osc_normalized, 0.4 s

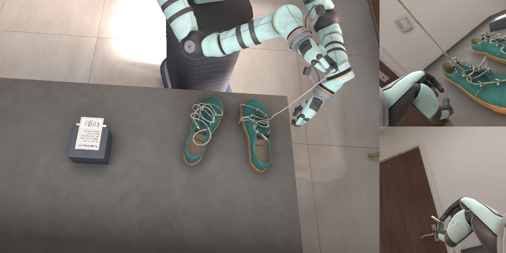R 598 147 389, 71 67 -22, 69 -58 43, 0, tips 14 32 91, 16 43 92, 5 38 53. L 602 140 101, -7 -29 -95, -84 53 -10, 7, tips 14 -25 91, 15 -54 92, 5 -36 62. Base. Camera 917 -356 1014, -36 14 -92, 23 97 6

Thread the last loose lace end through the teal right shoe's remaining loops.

[-0.045, -0.043, 0.181, -0.001, 0.002, 0.015, 0.99, 0.000, 0.000, 0.000, 0.000, 0.000, 0.000, 0.000, 0.000, 0.000, 0.000, 0.000, 0.000, 0.000, 0.000, 0.000, 0.81, 0.000, 0.000, 0.000, 0.000, 0.000, 0.000, 0.000, 0.000, 0.000, 0.000, 0.000, 0.000]
